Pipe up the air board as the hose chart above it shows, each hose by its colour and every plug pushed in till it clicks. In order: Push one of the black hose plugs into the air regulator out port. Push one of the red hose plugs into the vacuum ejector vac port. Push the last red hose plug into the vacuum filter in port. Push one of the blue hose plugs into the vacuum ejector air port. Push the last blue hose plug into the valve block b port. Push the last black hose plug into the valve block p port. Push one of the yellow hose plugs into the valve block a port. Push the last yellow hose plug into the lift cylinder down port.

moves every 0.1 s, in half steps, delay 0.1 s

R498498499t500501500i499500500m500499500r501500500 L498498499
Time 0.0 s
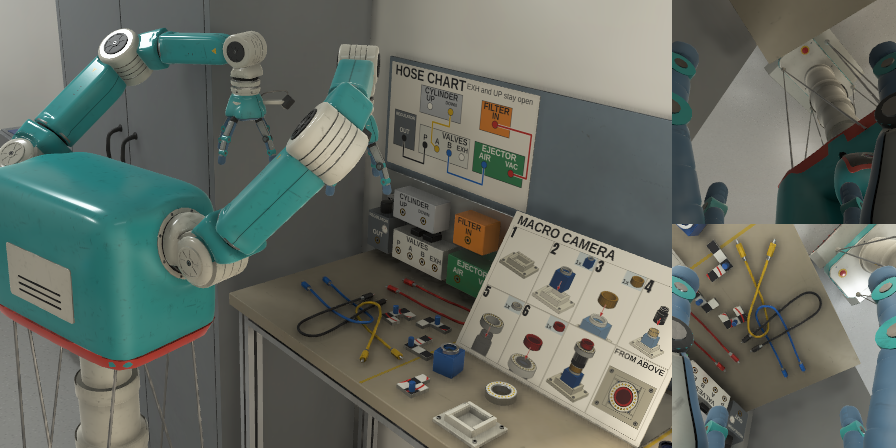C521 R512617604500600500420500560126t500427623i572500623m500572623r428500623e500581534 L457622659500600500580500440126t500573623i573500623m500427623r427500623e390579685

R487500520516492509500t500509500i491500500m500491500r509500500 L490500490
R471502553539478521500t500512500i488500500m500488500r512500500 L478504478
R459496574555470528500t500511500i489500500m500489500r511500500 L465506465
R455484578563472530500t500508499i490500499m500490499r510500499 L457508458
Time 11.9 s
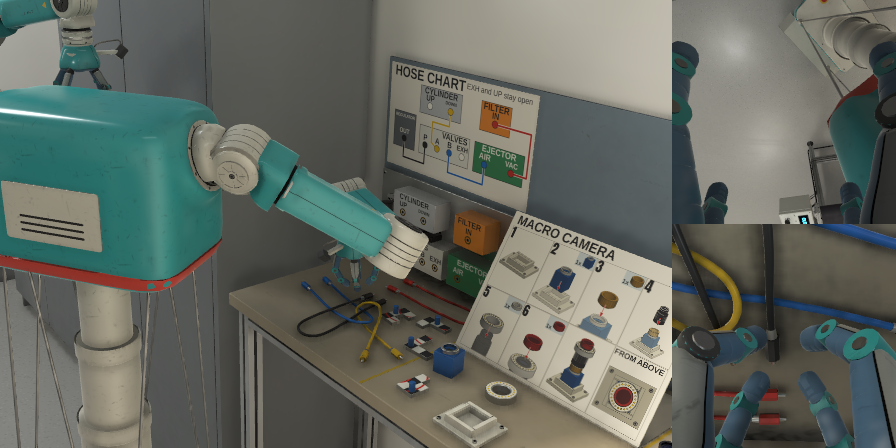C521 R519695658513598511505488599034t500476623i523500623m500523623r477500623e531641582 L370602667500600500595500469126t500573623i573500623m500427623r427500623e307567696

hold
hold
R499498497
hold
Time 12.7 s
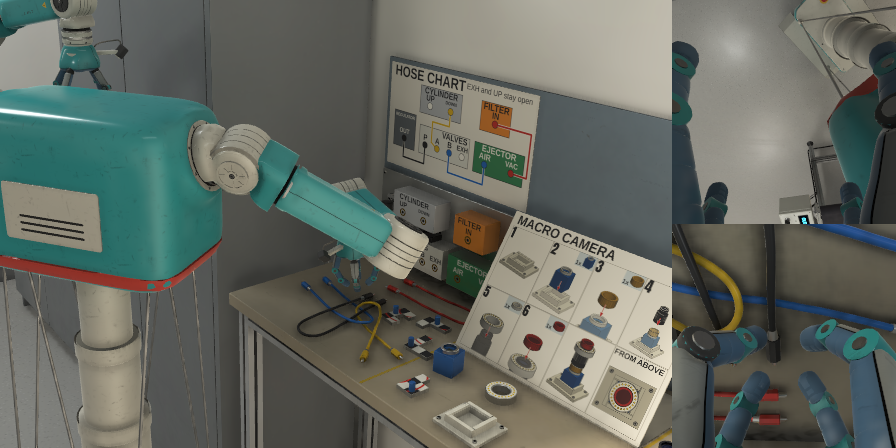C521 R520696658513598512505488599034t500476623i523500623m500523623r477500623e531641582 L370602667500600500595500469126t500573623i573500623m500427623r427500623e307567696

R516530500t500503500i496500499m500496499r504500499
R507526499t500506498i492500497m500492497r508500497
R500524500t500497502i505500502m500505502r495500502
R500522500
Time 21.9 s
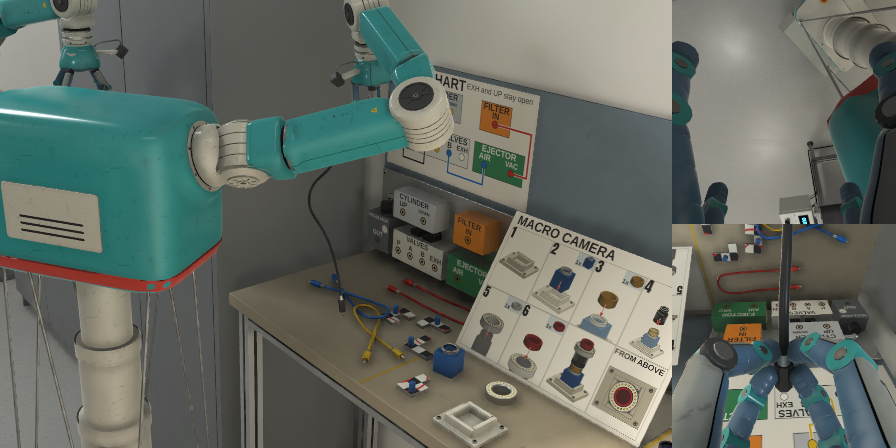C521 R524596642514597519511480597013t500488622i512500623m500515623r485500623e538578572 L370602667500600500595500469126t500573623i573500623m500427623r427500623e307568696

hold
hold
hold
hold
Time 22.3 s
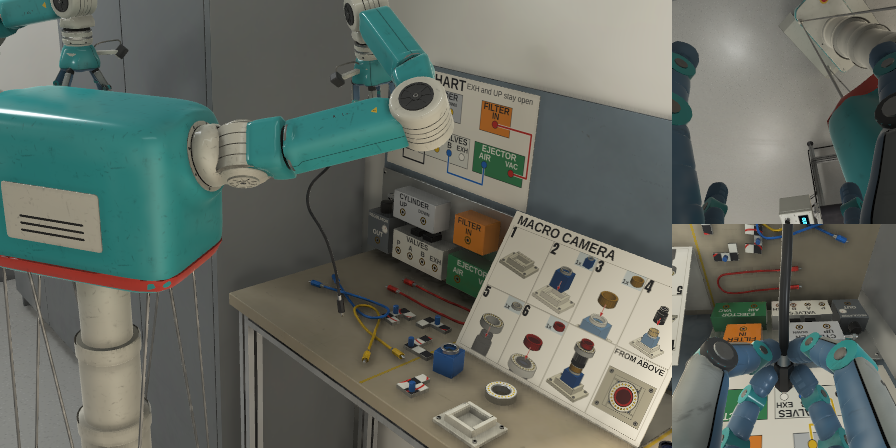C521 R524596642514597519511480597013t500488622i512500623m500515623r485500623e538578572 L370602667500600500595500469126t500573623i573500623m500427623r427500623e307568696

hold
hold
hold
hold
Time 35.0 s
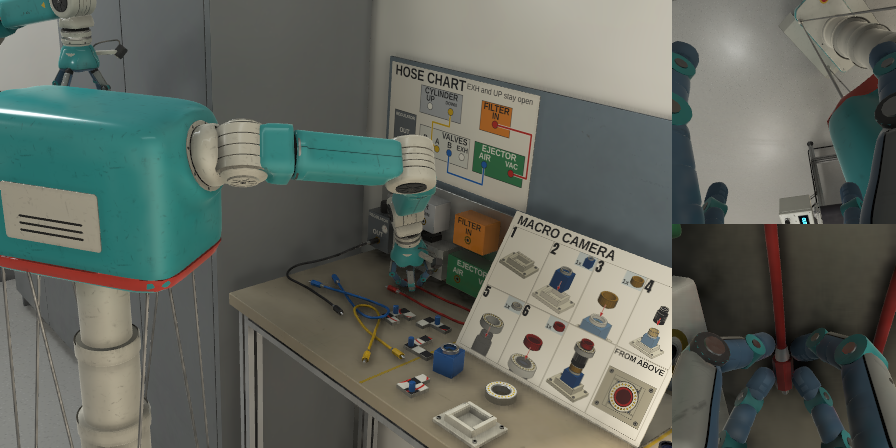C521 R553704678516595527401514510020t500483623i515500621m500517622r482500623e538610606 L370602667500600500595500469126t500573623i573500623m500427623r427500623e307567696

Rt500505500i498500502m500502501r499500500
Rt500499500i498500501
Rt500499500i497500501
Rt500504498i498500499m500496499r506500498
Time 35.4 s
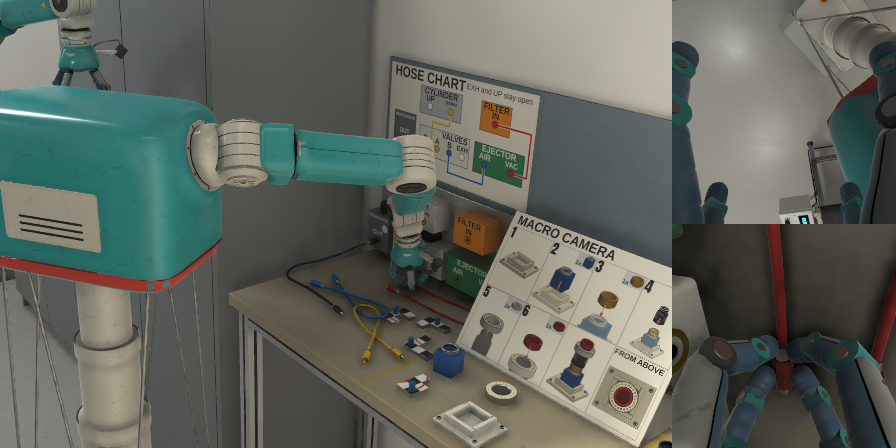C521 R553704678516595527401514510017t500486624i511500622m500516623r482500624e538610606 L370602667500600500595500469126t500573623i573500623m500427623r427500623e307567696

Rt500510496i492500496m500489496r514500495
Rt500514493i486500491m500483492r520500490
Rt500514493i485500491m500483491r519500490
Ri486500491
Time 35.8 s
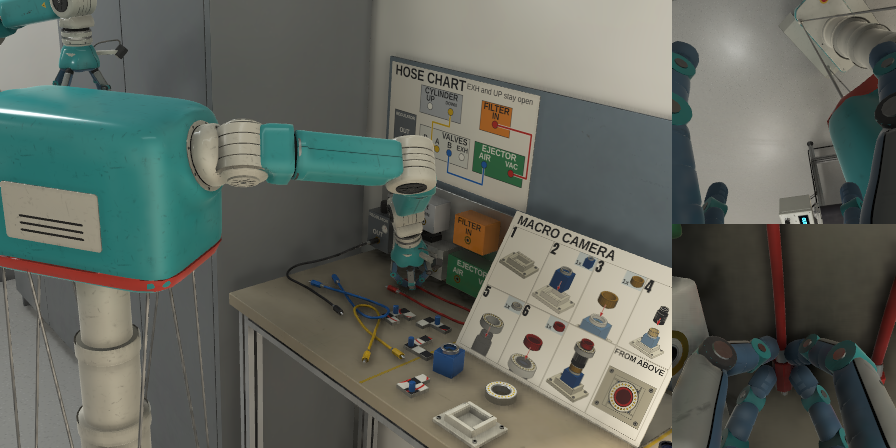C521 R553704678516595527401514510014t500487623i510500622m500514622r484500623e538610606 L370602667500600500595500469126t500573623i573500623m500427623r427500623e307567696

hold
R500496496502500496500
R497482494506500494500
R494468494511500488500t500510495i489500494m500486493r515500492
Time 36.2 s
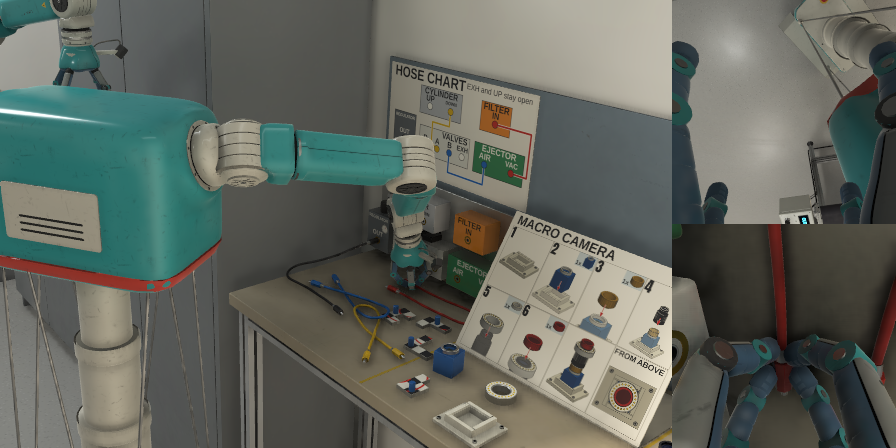C521 R553704677517595528402515510013t500487623i509500621m500514622r485500623e538610605 L370602667500600500595500469126t500573623i573500623m500427623r427500623e307567696

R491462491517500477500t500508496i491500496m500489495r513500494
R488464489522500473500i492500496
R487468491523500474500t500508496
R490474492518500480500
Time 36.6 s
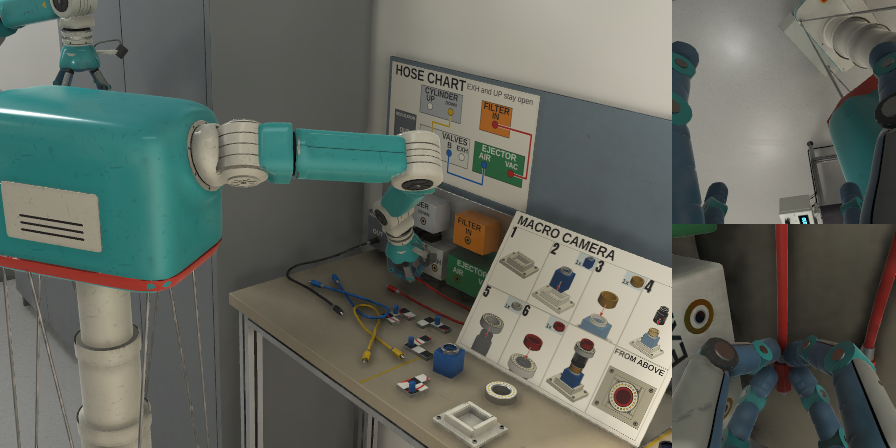C521 R552697676530588538405527512013t500488623i509500621m500514622r485500623e540606599 L370602667500600500595500469126t500573623i573500623m500427623r427500623e307567696

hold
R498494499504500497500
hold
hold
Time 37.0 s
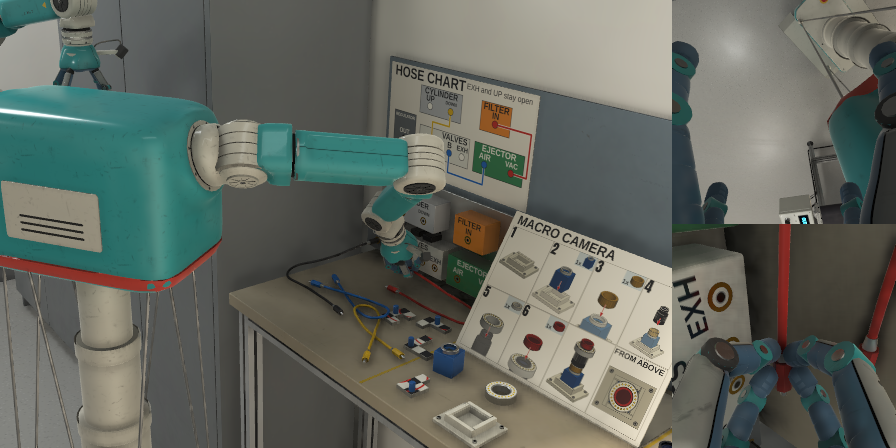C521 R551694675537581545407535515013t500488623i509500621m500514622r485500623e541607595 L370602667500600500595500469126t500573623i573500623m500427623r427500623e307567696

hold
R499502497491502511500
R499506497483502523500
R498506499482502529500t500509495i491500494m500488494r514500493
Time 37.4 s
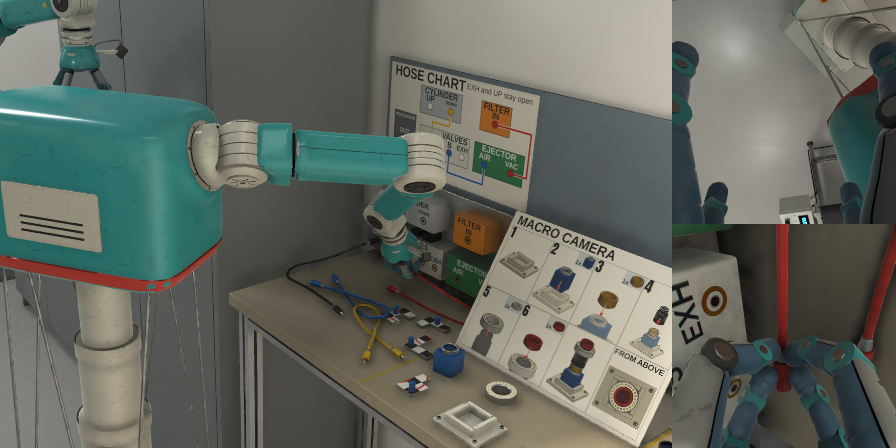C521 R551695675533585541406530514013t500488623i509500621m500514622r485500623e541606596 L370602667500600500595500469126t500573623i573500623m500427623r427500623e307567696

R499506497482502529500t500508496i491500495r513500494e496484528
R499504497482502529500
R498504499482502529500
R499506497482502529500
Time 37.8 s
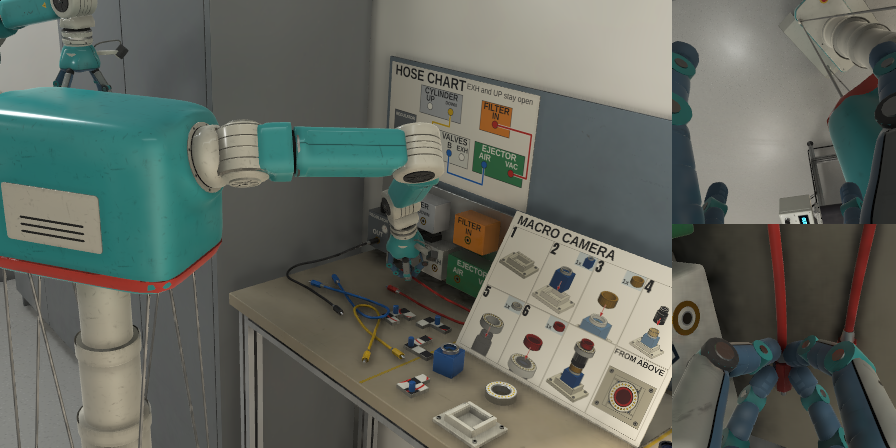C521 R550697675515595529402511513013t500488623i509500621m500514622r485500623e540603601 L370602667500600500595500469126t500573623i573500623m500427623r427500623e307568696

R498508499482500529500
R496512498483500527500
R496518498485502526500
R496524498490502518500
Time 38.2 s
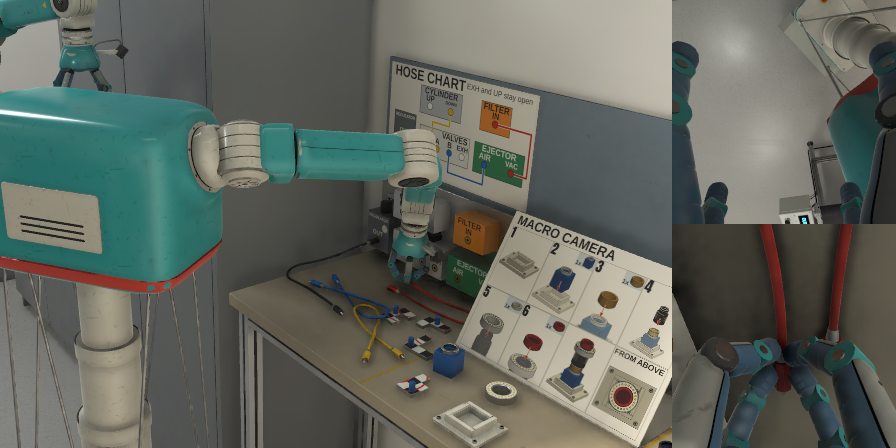C521 R550700674495598517401492514012t500488623i509500621m500514622r485500623e538607606 L370602667500600500595500469126t500573623i573500623m500427623r427500623e307568696

R499526497m500489495
R499514497t500504497i497500497m500493496r509500495
Rt500496499i506500500m500501499r500500498
Rt500491500i512500502m500507501r494500500
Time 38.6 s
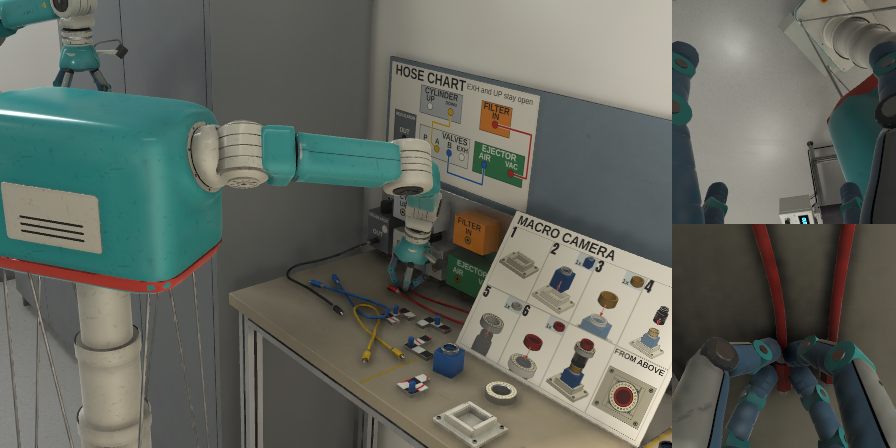C521 R549703674490598514402488515013t500488622i509500621m500514622r485500623e537612608 L370602667500600500595500469126t500573623i573500623m500427623r427500623e307568696

Rt500490501i513500503m500508501r493500501
Rt500492501i511500502m500508501r493500501
Rt500493502i506500501m500504501r496500501
R501500498t500494502m500501500r499500500
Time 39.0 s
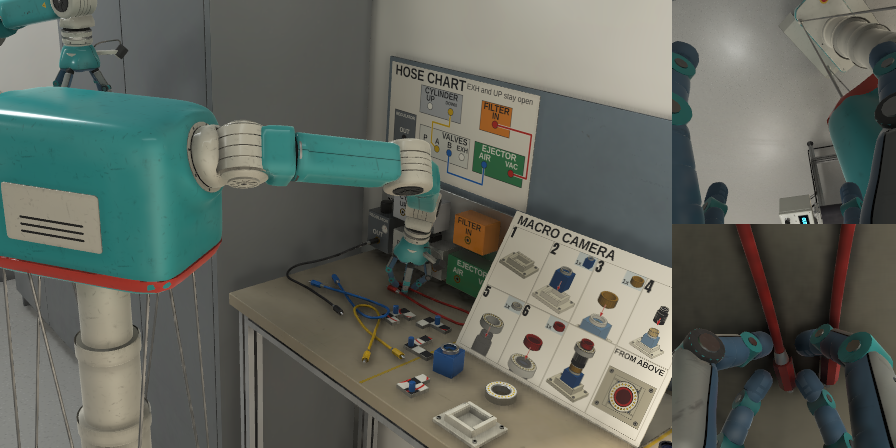C521 R549704674490598514402488515028t500480622i520500623m500522623r478500623e537612608 L370602667500600500595500469126t500573623i573500623m500427623r427500623e307568696

Ri503500501
Ri503500501
Rt500495502
Rt500495502
hold
Rt500495502
R499506497i502500501
R497512496t500500502i498500501m500496500r504500500
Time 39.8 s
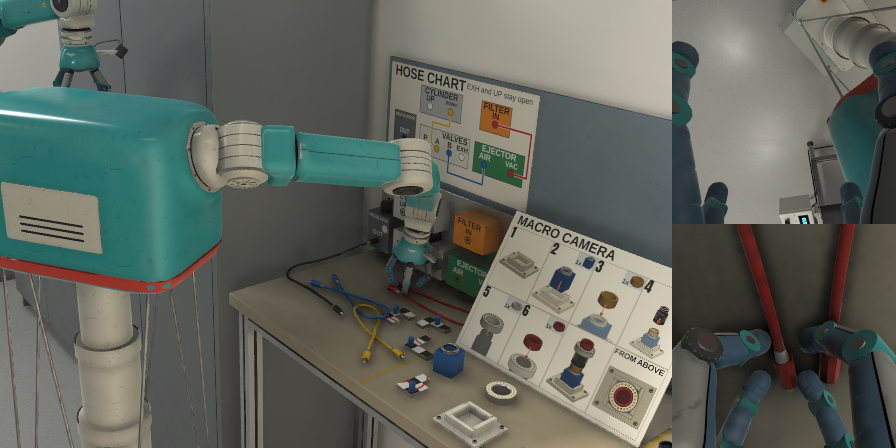C521 R549704674490598514402488515030t500479622i522500623m500522623r478500623e537612609 L370602667500600500595500469126t500573623i573500623m500427623r427500623e307568696

R495512497504494497500t500503501i496500500m500495500r505500500
R495512497505490496500m500495500
Rt500505500i495500500m500495500r505500500
R494510499t500504500m500495500r505500500
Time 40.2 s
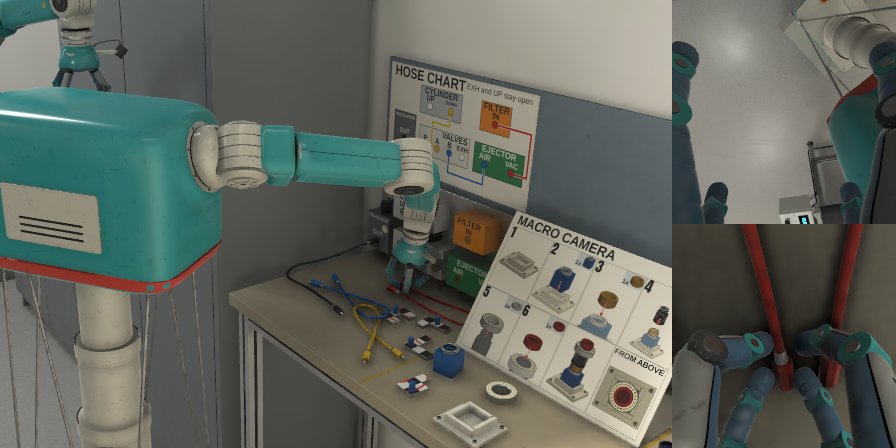C521 R549704674493598516401491511022t500482623i518500622m500518623r482500623e537612608 L370602667500600500595500469126t500573623i573500623m500427623r427500623e307568696

R494498499t500504501i497500501m500497500r505500500
R495484497t500504501i497500501m500500499r500500499
R496468498503500499500t500505500i496500500m500500499r499500499e506474489
R498454499505500496500t500506499i495500500e508464486
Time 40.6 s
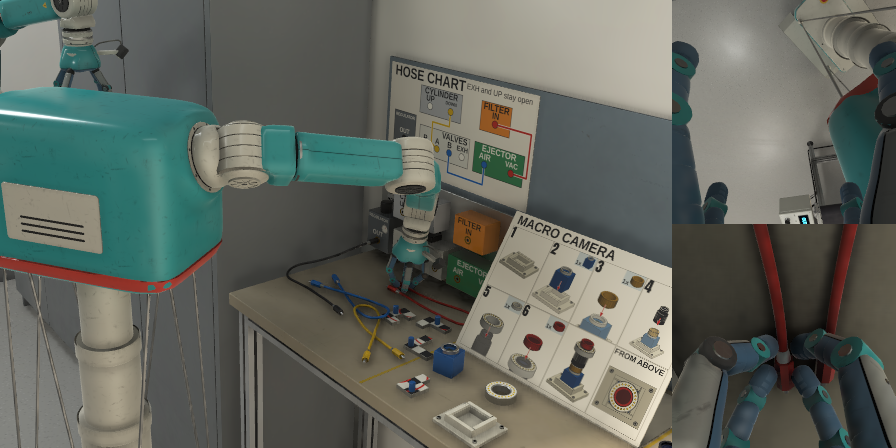C521 R549702674492598516401490510018t500486624i515500623m500517624r484500624e538611607 L371602667500600500595500469126t500573623i573500623m500427623r427500623e307568696

R499456497t500506500i494500500e507468488
R499468497502500496500t500505500i495500500
R498480499t500505500i494500500
Rt500505499i494500499
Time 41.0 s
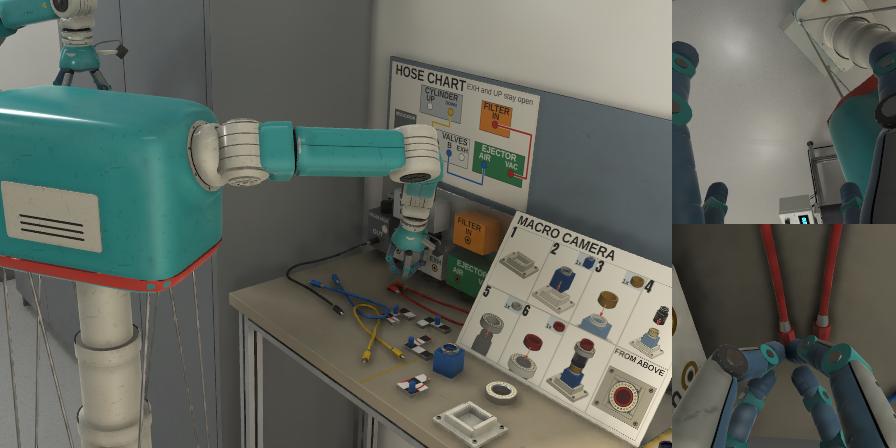C521 R548695674495598518401493510011t500493624i509500624m500517623r483500623e539604604 L370602667500600500595500469126t500573623i573500623m500427623r427500623e307568696

Rt500503499i495500499
Rt500506497i491500495m500492497r507500498
R501500498500498500500t500493499i505500499m500496500r504500500
R500504496500488500500t500484500i513500499m500505501r495500501
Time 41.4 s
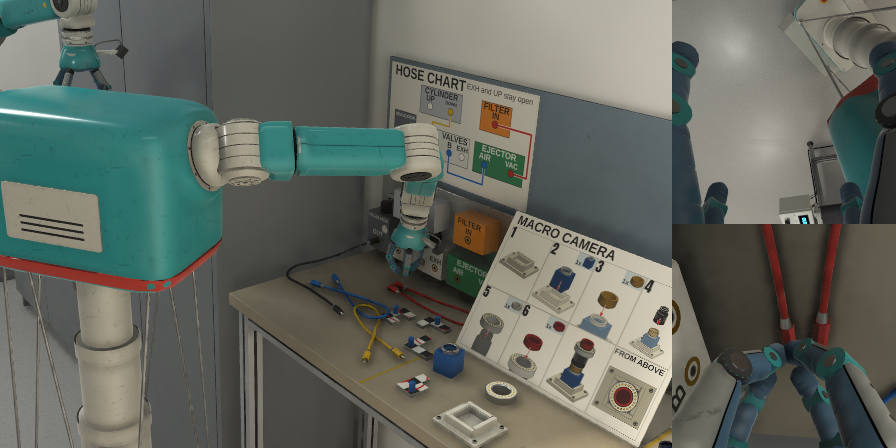C521 R548694674495598518401493510006t500495623i507500624m500514622r485500622e539604604 L370602667500600500595500469126t500573623i573500623m500427623r427500623e307567696

R502510492500478500500t500485500m500509501
R502508492500482500500
Rm500504500
R500496500
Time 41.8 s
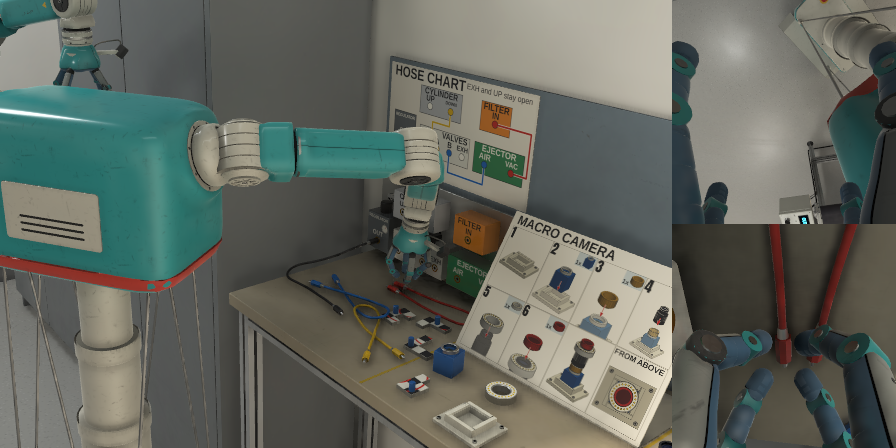C521 R549696673493598517400493498027t500480623i519500623m500520623r480500624e539605604 L370602667500600500595500469126t500573623i573500623m500427623r427500623e307567696

hold
Ri501500500
hold
R498500499r501500500
R498510504498500504500
R497522505494500506500
R497528505494500506500
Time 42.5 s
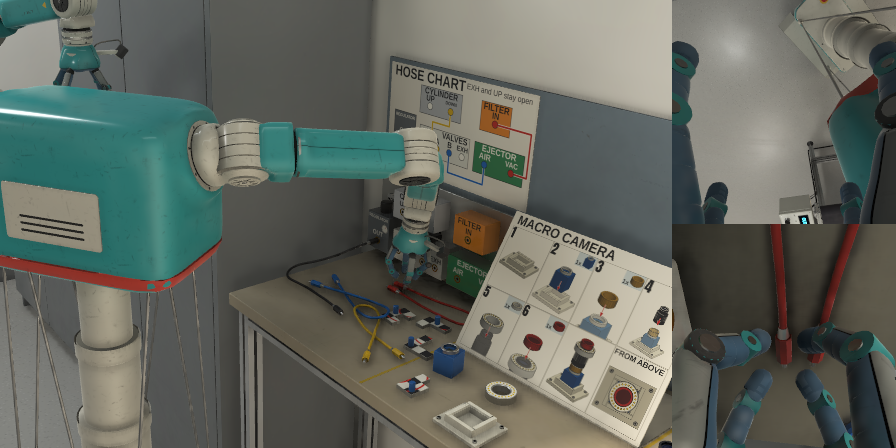C521 R549697673492598516400492499029t500479623i521500623m500521623r479500624e539607605 L370602667500600500595500469126t500573623i573500623m500427623r427500623e307567696

R499526502
R500520500499500502500
R498516499
R498512499
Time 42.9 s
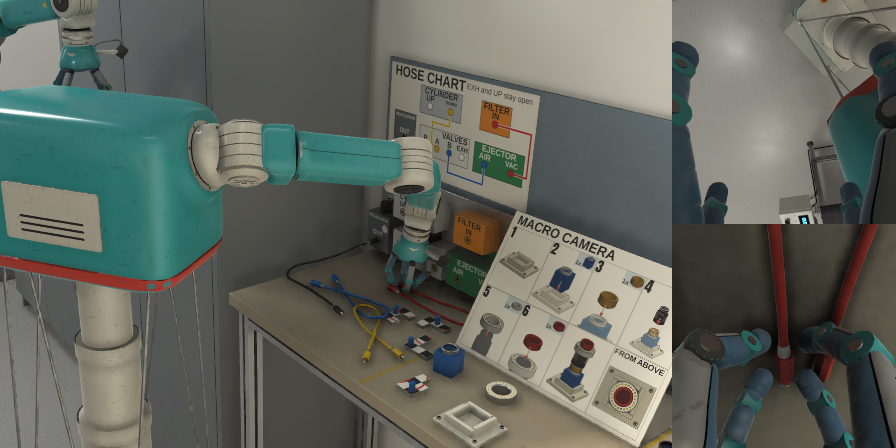C521 R548703674489598514401489499029t500479623i521500623m500521623r480500624e537612608 L370602667500600500595500469126t500573623i573500623m500427623r427500623e307567696

R498510499t500504500i496500500m500496500r505500499
R496512498i496500500m500495500r506500499
R496510498t500504501
Rt500503501i497500501m500495500r505500500
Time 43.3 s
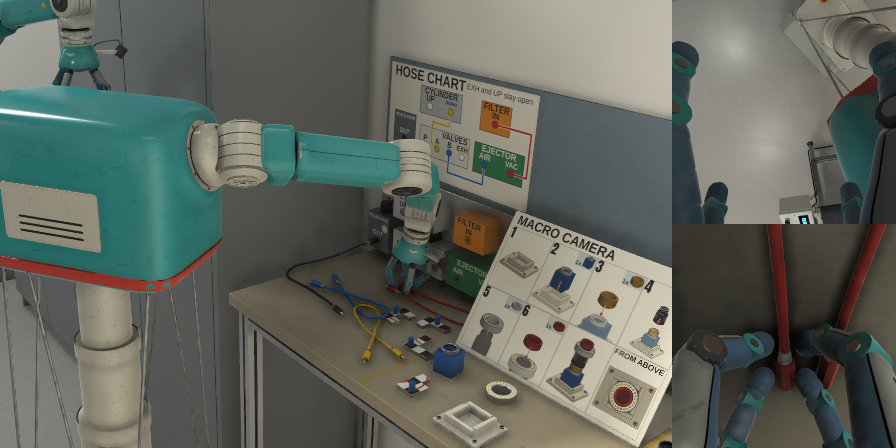C521 R549704674490598514401490499023t500483622i518500622m500519623r483500623e537613609 L370602667500600500595500469126t500573623i573500623m500427623r427500623e307567696

Rt500503501i497500501m500500499r499500500
Rt500503501i497500501r499500500
Rt500504501i496500501
Rt500499500i498500500
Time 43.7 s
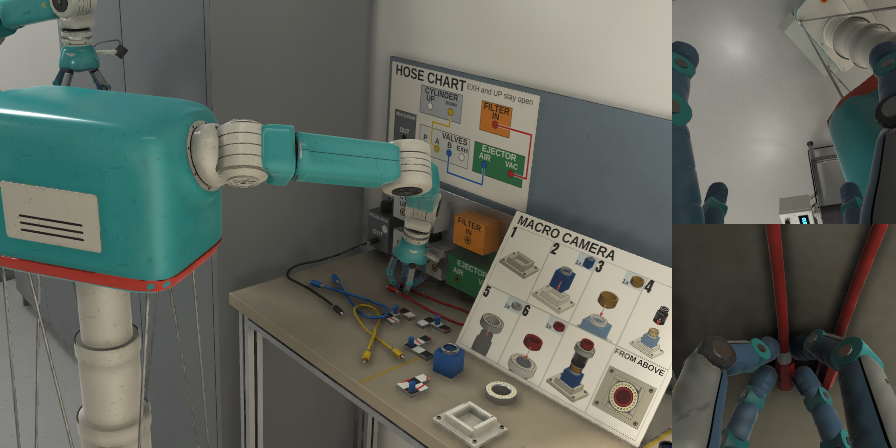C521 R549704674490598514401490499018t500487623i514500623m500518623r484500623e537613609 L370602667500600500595500469126t500573623i573500623m500427623r427500623e307568696

Rt500504498i494500497m500492498r508500497
Rt500509495i487500493m500485494r516500493
Rt500513494i482500490m500481491r520500490
Rt500512494
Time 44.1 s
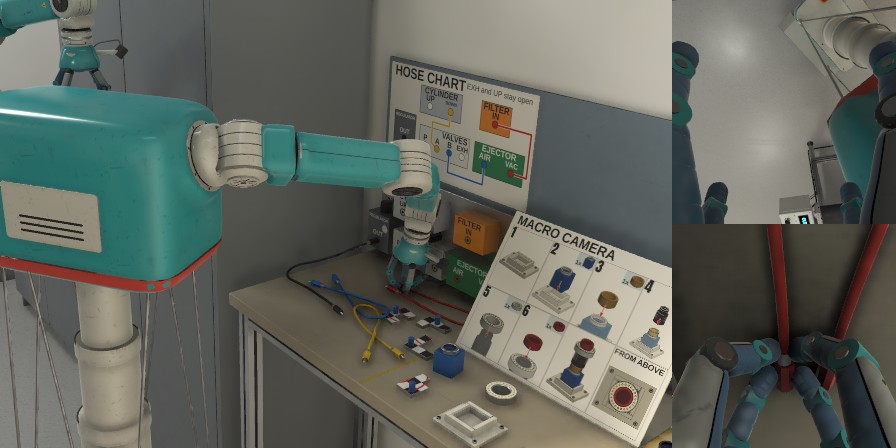C521 R549704674489598514401490499014t500488622i512500622m500516622r485500623e537613609 L370602667500600500595500469126t500573623i573500623m500427623r427500623e307568696

R495508497
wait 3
R495506497
R495496497
R495482497
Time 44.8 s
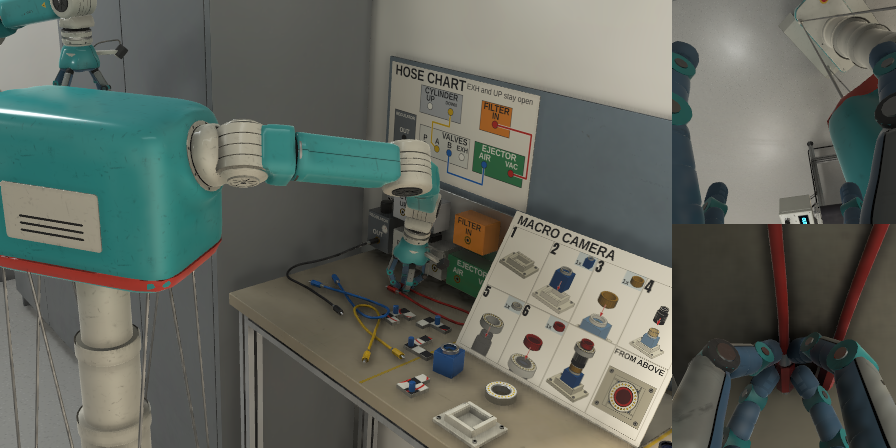C521 R549704674489598514401489499013t500489622i511500622m500515622r486500622e537613608 L370602667500600500595500469126t500573623i573500623m500427623r427500623e307568696

R498464499501500498500
R500452500t500507496i489500494m500488494r512500494
R499458497
R499466497501500498500e505474491
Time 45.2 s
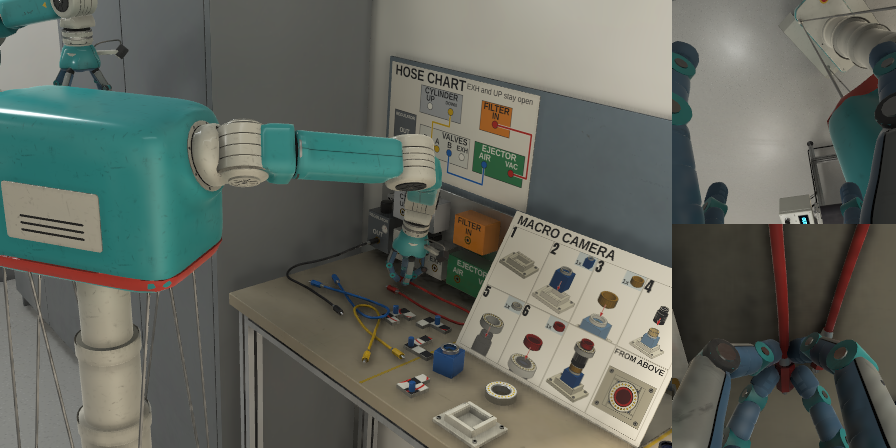C521 R548698674490598514401490499013t500489622i512500622m500515622r486500623e538609606 L370602667500600500595500469126t500573623i573500623m500427623r427500623e307567696

R499480497e503484495
Re501496498
hold
hold
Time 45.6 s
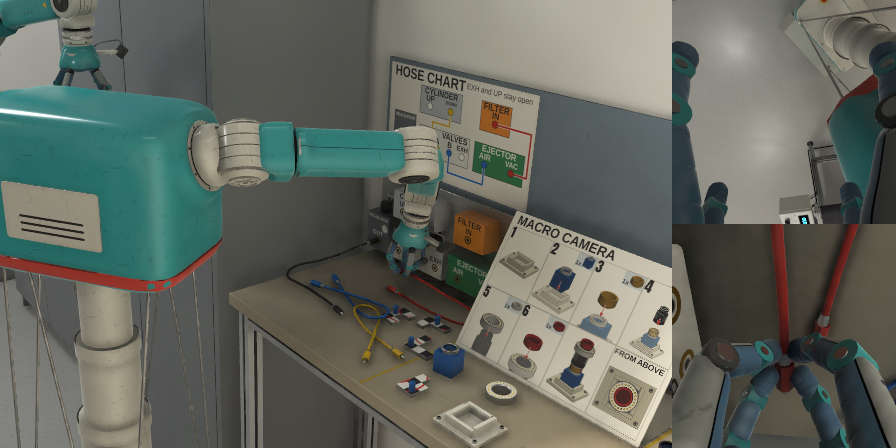C521 R548694674490598514400491499013t500489622i512500623m500515622r486500623e539605605 L370602667500600500595500469126t500573623i573500623m500427623r427500623e307567696

R497480501498508495500
R494458503493518487500
R489434503486528481500
R486420504484536475500t500508496i487500493m500487494r513500493e494444519
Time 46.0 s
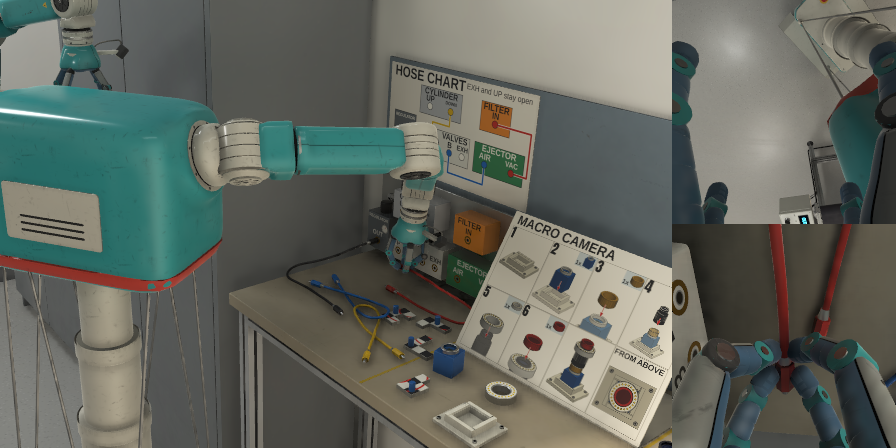C521 R548690674495599513400495505013t500489622i512500623m500515622r486500623e539602605 L371602667500600500595500469126t500573623i573500623m500427623r427500623e307567696

R488410505482540470500e490442526
R488408505482542470500t500510495i486500492m500485493r515500492e486448529
R488414505483544472500t500511494i484500491m500484491r517500491
R492422502482544474500i483500490m500483490
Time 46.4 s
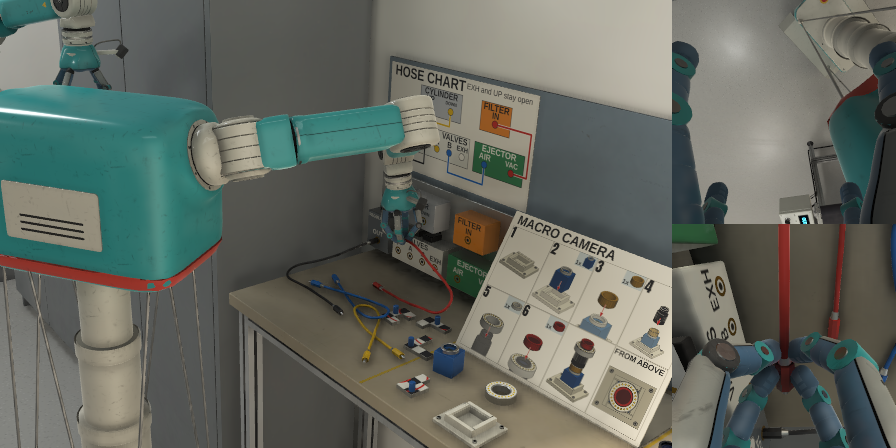C521 R545672675516599499407516532013t500489622i512500623m500515623r486500623e537590610 L370602667500600500595500469126t500573623i573500623m500427623r427500623e307567696

R497444496486548481500t500509495i486500492m500485492r515500492
R504468489492552486500i488500493m500487493r513500493
R511494481496552491500t500508496i488500494m500488494r512500494
R515512476500554496500
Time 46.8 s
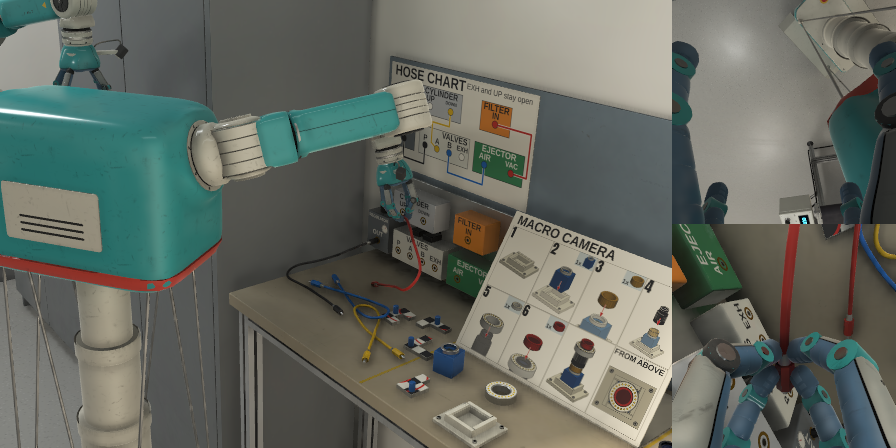C521 R545660674526595481427533560013t500489622i512500622m500515623r486500623e534586616 L370602667500600500595500469126t500573623i573500623m500427623r427500623e307567696

R518526471503554499500
R523532467506554501500e508514490
R528538461510554503500
R532540454514552503500
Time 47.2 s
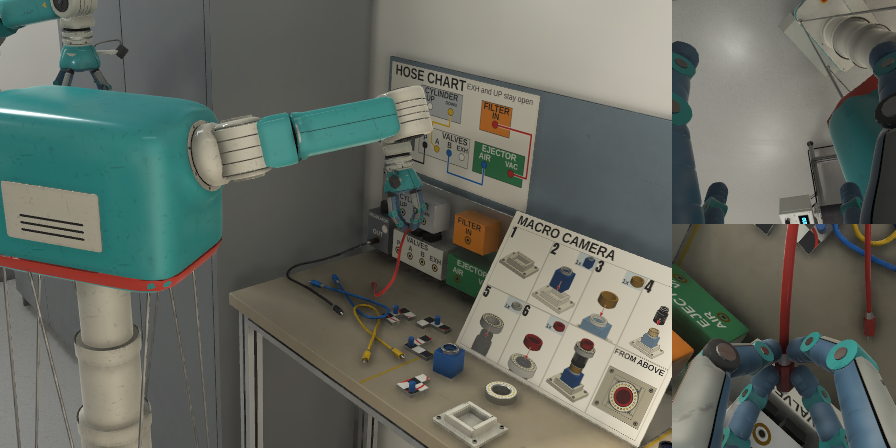C521 R549665668518595473457532584013t500489623i512500623m500515623r486500623e535589615 L370602667500600500595500469126t500573623i573500623m500427623r427500623e307567696

R537544441518544501500
R543546430523536499500
R546546425529530498500
R548542426530524496500
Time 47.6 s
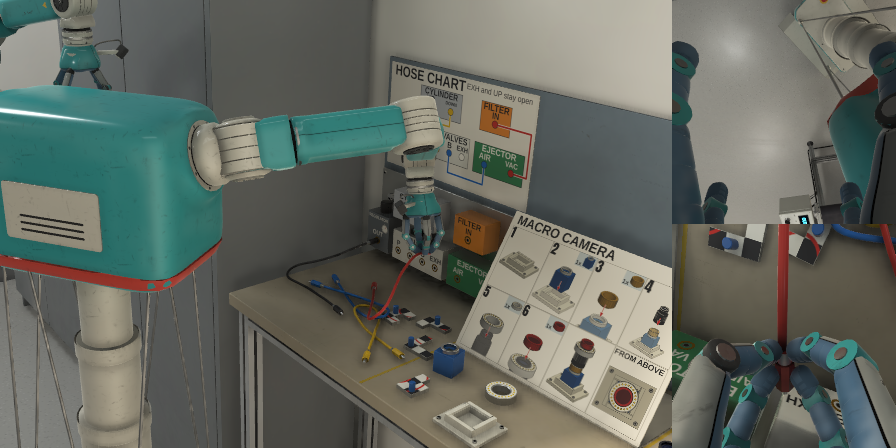C521 R557676657509598481488520597013t500489623i512500623m500515623r486500623e539591603 L370602667500600500595500469126t500573623i573500623m500427623r427500623e307567696

R549542424530522496500
R547542428527520497500
R545538436524518497500
R540534452522516498500
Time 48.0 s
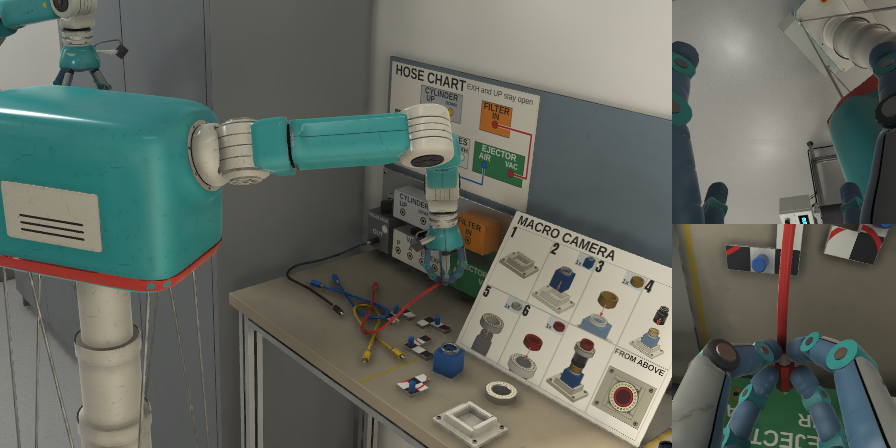C521 R568685641511599501505499600013t500489623i512500623m500515623r486500623e541591585 L370602667500600500595500469126t500573623i573500623m500427623r427500623e307567696

R535526478513510498500
R528516504
R517508514
R510502508
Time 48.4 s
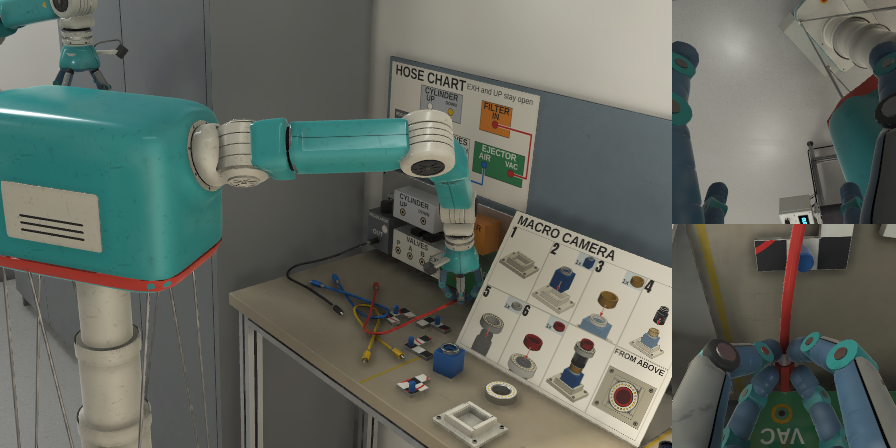C521 R575691636513599510513489599013t500489623i512500623m500515623r486500623e542593581 L370602667500600500595500469126t500573623i573500623m500427623r427500623e307567696

hold
hold
R500496500
Re499492506
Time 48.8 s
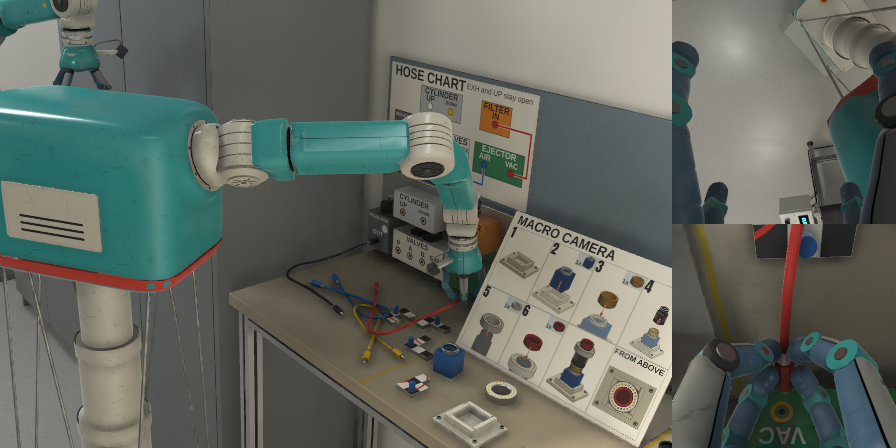C521 R577692637513599510513489599013t500489623i512500623m500515623r486500623e542594583 L370602667500600500595500469126t500573623i573500623m500427623r427500623e307567696

R500496500502500501500
hold
R499498497
hold
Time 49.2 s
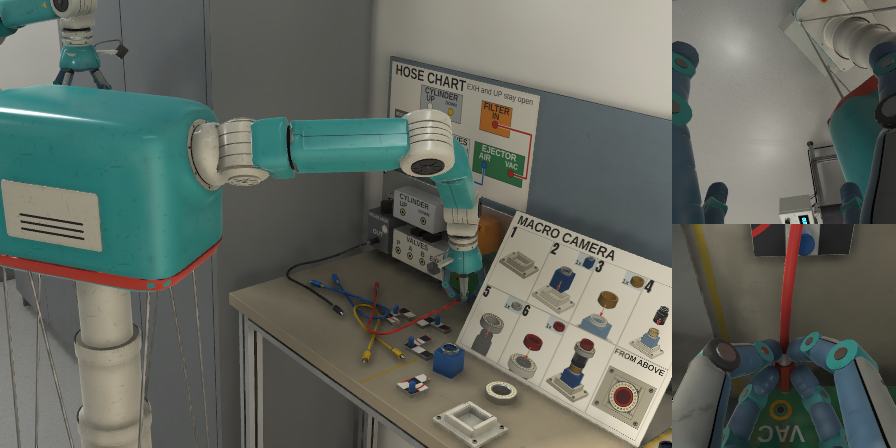C521 R577692637513599510513488598013t500489623i512500623m500515623r486500623e542593583 L370602667500600500595500469126t500573623i573500623m500427623r427500623e307567696

R505498503
R513496505
R518496508
R518496508
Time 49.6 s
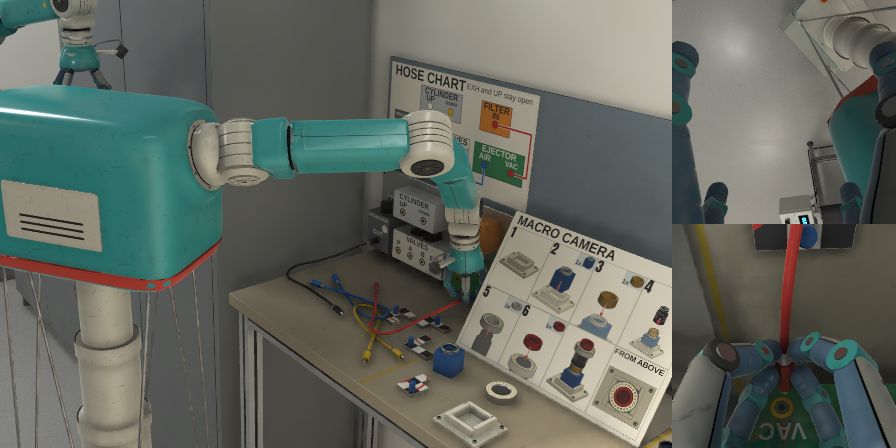C521 R578692638513599510513488598013t500489623i512500623m500515623r486500623e542594584 L370602667500600500595500469126t500573623i573500623m500427623r427500623e307567696

R514496508
R511496506
R510496508501498498500
R510498508503498495500
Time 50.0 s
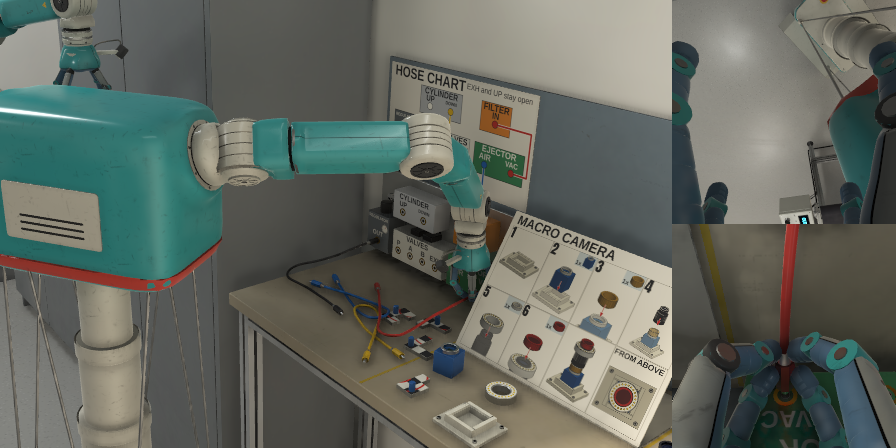C521 R582691640513599510513488598013t500489623i512500623m500515623r486500623e542596586 L370602667500600500595500469126t500573623i573500623m500427623r427500623e307567696

R510496508507500492500m500487493r513500493
R511496509509500489500t500510494i485500491m500485492r515500492
R515494510509500489500t500511494i483500490m500483491r517500491
R517492514510500490500t500512493r518500490
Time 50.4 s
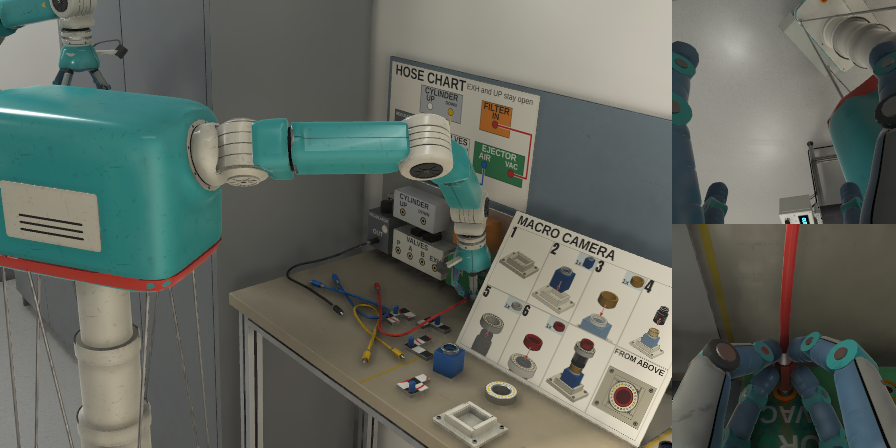C521 R583692640517598513511485598013t500489623i512500623m500515623r486500623e542596586 L370602667500600500595500469126t500573623i573500623m500427623r427500623e307567696

R521492516510502490500
R522492519
R519492515m500482490
R519492515504500497500
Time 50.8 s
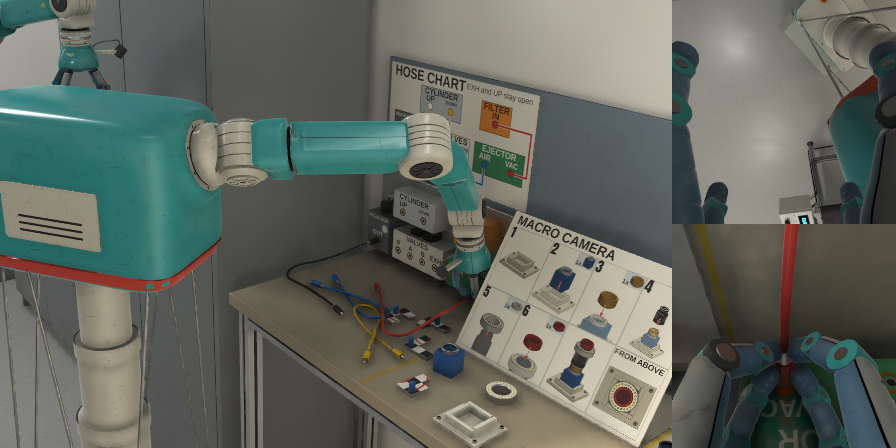C521 R584692641522596516511481598013t500489622i512500622m500515623r486500623e542596586 L370601667500600500595500469126t500573623i573500623m500427623r427500623e307567696

R516492513
R510494508
R503494504
R498494499
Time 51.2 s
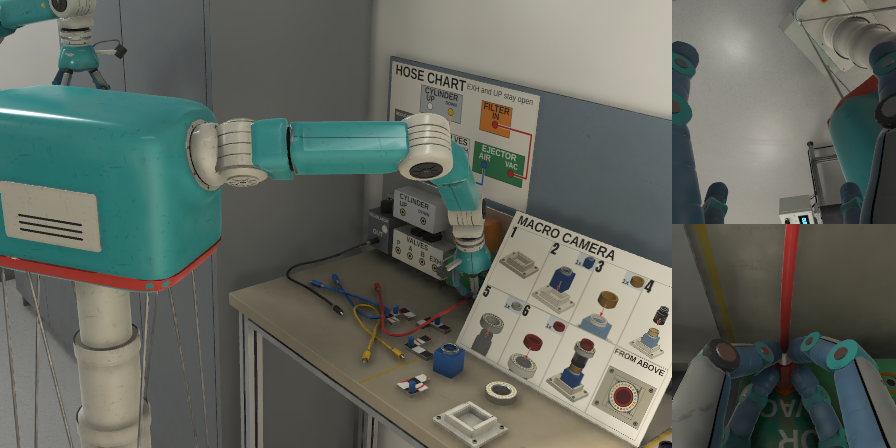C521 R584692641522596517510480598013t500489622i512500622m500515623r486500623e542595585 L370602667500600500595500469126t500573623i573500623m500427623r427500623e307567696

R496496498
R496496498
Rt500509495i486500492m500485492r515500492
Rt500508496i488500493m500487493r514500493
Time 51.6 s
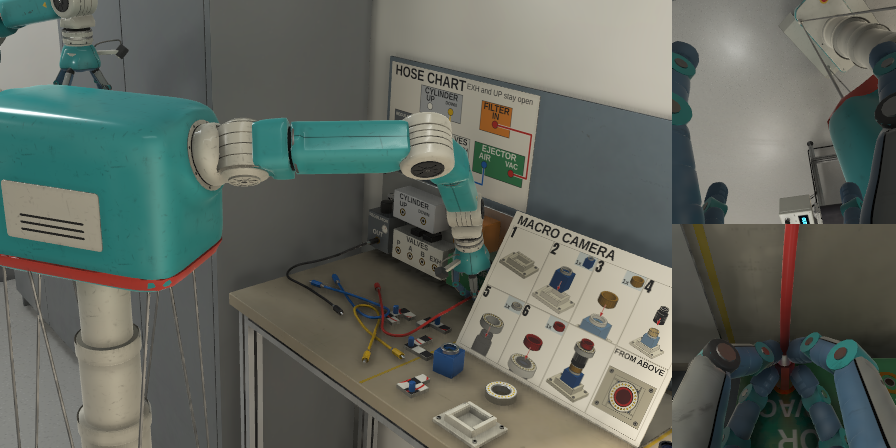C521 R583692641523596518511479597012t500490622i511500622m500515623r486500623e542595584 L370602667500600500595500469126t500573623i573500623m500427623r427500623e307567696

Rt500509495i486500492m500485492r516500491
Rt500507496i488500493m500487493r513500493
Rt500499499i498500498m500495497r504500497
Rt500491500i507500500m500504499r495500499
Rt500489501i510500501m500506500r493500500
Rt500489501i511500501m500507501r492500500
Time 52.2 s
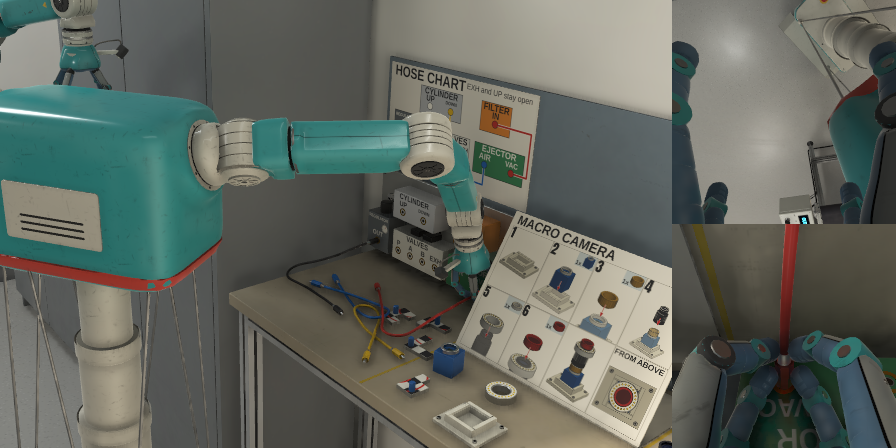C521 R583692641523596518511479597018t500485622i514500622m500516622r484500622e542595584 L370602667500600500595500469126t500573623i573500623m500427623r427500623e307567696

Rt500495501i507500501r494500501
Rt500499500i502500500r498500500
Rt500499500i501500500m500502500r498500500
R496486495i501500500m500502500
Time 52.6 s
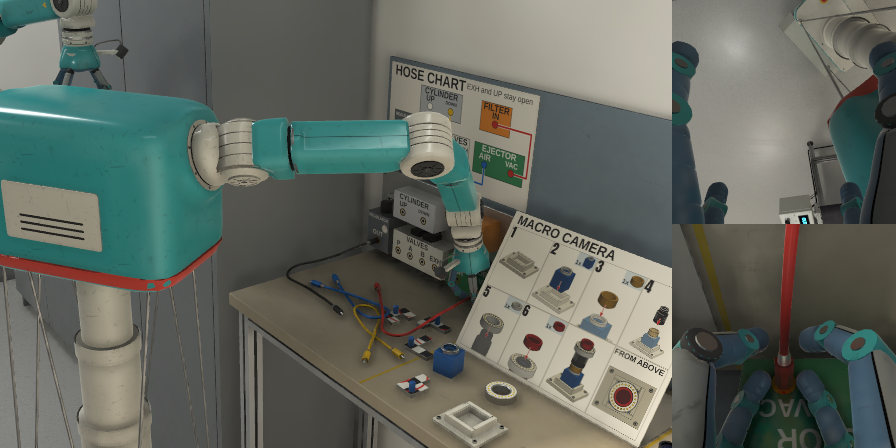C521 R583692641523596518511479597031t500478623i522500623m500522623r478500623e542595584 L370602667500600500595500469126t500573623i573500623m500427623r427500623e307567696

R488470489m500502500
R467460493500492500500
R444460506497478501500i501500500
R426474523496466503500
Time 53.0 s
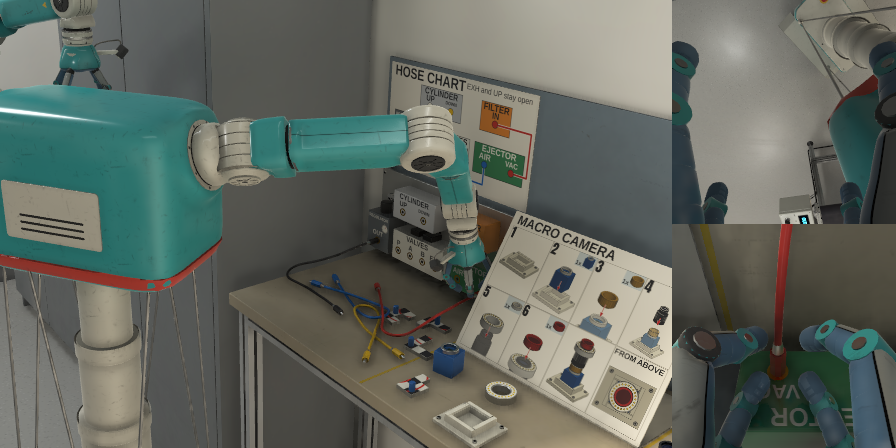C521 R578686640522596519507479598034t500477623i523500623m500524623r477500623e541591580 L370602667500600500595500469126t500573623i573500623m500427623r427500623e307567696

R417494543496456503500
R414506553494450503500
R412508556494448503500e502510542
R413508555495448504500
